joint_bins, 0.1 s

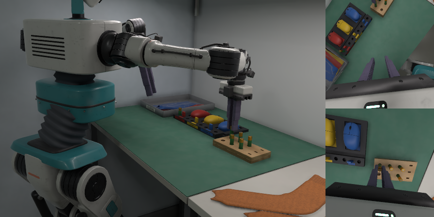R joints 61 86 -66 104 87 -86 43, 381 -478 71, 0 0 -100, -43 -90 0, 13. L joints 83 -9 -74 104 77 -97 39, 286 -164 177, 8 -25 -97, -94 -34 1, 39. Torso joints 340. Base. Camera -759 -920 474, 80 53 -27, 56 -83 2

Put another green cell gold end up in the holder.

131 125 131 129 129 121 132 21 128 128 128 128 128 128 128 78 128 128 128 128
